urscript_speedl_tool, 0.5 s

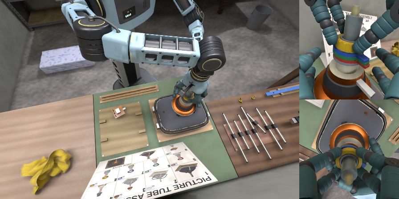R 152 488 257, 0 100 0, -71 0 71, 20, tips 19 -18 129, 19 18 129, -19 18 130, -19 -19 130. L 152 532 265, -38 7 -92, -92 -14 36, 86, tips 18 50 131, 19 -52 131, -19 -68 130, -19 49 131. Base. Camera 723, -2 90 44, 100 2 0

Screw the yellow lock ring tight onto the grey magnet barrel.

speedl(in_tool([0.000, -0.001, -0.007, 0.00, 0.00, 0.00]), a=5) # right
rq_move(187) # right
set_thumb([0.003, -0.047, 0.015]) # right
set_index([0.000, 0.065, 0.027]) # right
set_middle([0.000, 0.066, 0.028]) # right
set_ring([0.000, -0.065, 0.027]) # right
speedl(in_tool([-0.001, -0.003, 0.000, -0.01, 0.00, 0.13]), a=5) # left
rq_move(57) # left
set_thumb([0.000, 0.000, 0.000]) # left
set_index([0.000, 0.007, 0.001]) # left
set_middle([0.000, 0.036, 0.003]) # left
set_ring([0.000, 0.000, 0.000]) # left
set_base([0.000, 0.000, 0.000])
